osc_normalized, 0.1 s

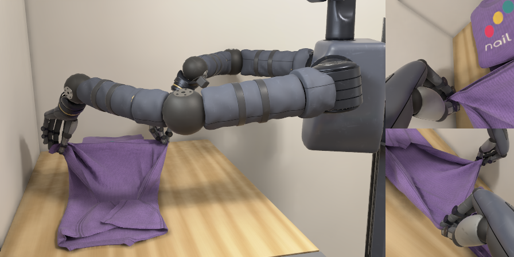R 518 45 901, 0 0 -100, 81 58 0, 0, tips 14 41 125, 22 50 126, 5 50 125, -13 47 121, -27 49 109. L 774 177 901, 28 5 -96, -65 74 -16, 0, tips 14 -34 126, 21 -50 126, 3 -49 126, -13 -47 122, -27 -49 109. Base. Camera 136 1227 1226, 24 -94 -23, -97 -24 -2

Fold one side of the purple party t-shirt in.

[-0.005, 0.047, 0.000, 0.000, 0.000, 0.025, 0.99, 0.000, 0.000, 0.000, 0.000, 0.000, 0.000, 0.000, 0.000, 0.000, 0.000, 0.000, 0.000, 0.000, 0.000, 0.000, -0.017, 0.070, -0.001, 0.000, -0.001, 0.026, 1.00, 0.000, 0.000, 0.000, 0.000, 0.000, 0.000, 0.000, 0.000, 0.000, 0.000, 0.000, 0.000, 0.000, 0.000, 0.000, 0.000, 0.000, -0.028]
